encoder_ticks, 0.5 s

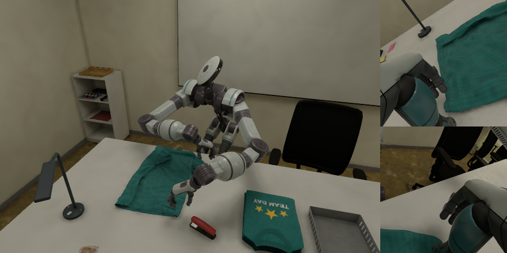R joints 109 15 -77 107 104 -78 -48, 489 193 87, -1 0 -100, -74 67 1, 52, tips 21 22 153, 30 94 155, 6 94 155. L joints 108 44 -62 67 96 -70 -41, 922 312 90, 0 0 -100, -55 84 0, 52, tips 21 -22 153, 30 -94 155, 6 -95 155. Torso joints 292. Base. Camera 1619 847 1051, -72 -50 -49, -58 82 1
3283,2217,1174,3271,3236,1162,1498,52,21,22,153,30,94,155,6,94,155,3280,2551,1339,2806,3140,1249,1579,52,21,-22,153,30,-94,155,6,-95,155,292,0,0,2048

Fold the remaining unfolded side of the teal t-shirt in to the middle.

3246,2209,1131,3245,3202,1181,1439,52,21,23,153,30,93,155,6,93,155,3249,2521,1323,2755,3153,1283,1504,52,21,-22,153,30,-94,155,6,-94,155,291,0,0,2048
